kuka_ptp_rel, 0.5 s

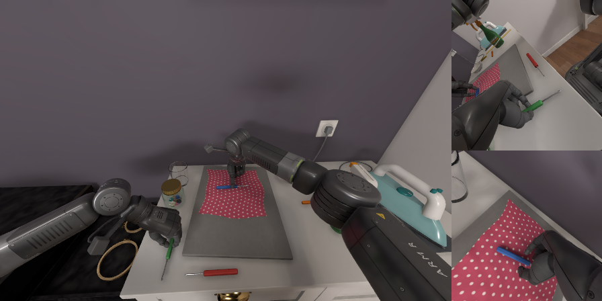R joints 92 5 -82 54 69 -82 48, 617 -2 249, -34 -1 -94, 94 2 -34, 16, tips 15 25 124, 15 69 126, 6 43 74, -10 41 65, -22 39 60. L joints 58 62 -52 121 96 -71 -34, 374 184 227, 0 3 -100, -8 100 3, 0, tips 15 -38 124, 16 -59 125, 7 -44 68, -10 -40 60, -21 -40 54. Torso joints 223. Base. Camera 142 5 705, 85 4 -52, 4 -100 0

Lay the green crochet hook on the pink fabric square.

R: PTP_REL {A1 5.73, A2 8.04, A3 -2.09, A4 12.42, A5 -0.15, A6 -5.39, A7 0.49}
R: GRIP(15.7)
R: SET_ring({ring_x 0.0, ring_y -1.0, ring_z 0.6})
L: PTP_REL {A1 5.75, A2 -2.75, A3 0.94, A4 -0.67, A5 0.30, A6 -4.21, A7 8.87}
L: GRIP(0.3)
L: SET_middle({middle_x 0.1, middle_y -0.2, middle_z -3.7})
L: SET_ring({ring_x -0.4, ring_y -1.3, ring_z -2.5})
L: SET_little({little_x -0.6, little_y -1.4, little_z -2.3})
SET_torso({t1 1.4})
